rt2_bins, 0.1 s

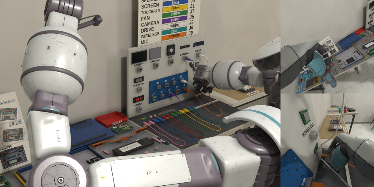R 1026 -639 39, 56 -7 -82, -15 -99 -1, 2, tips 24 42 133, 27 75 135, 9 54 92. L 610 461 482, 0 0 -100, -100 0 0, 119, tips 21 14 152, 30 -130 154, 6 -130 154. Base. Camera -397 959 887, 72 -58 -38, -63 -78 1

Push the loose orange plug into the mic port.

0 120 128 132 128 128 130 241 128 128 128 128 128 128 128 128 128 128 128 128 128 128 128 0 128 128 128 128 128 128 128 128 128 128 128 128
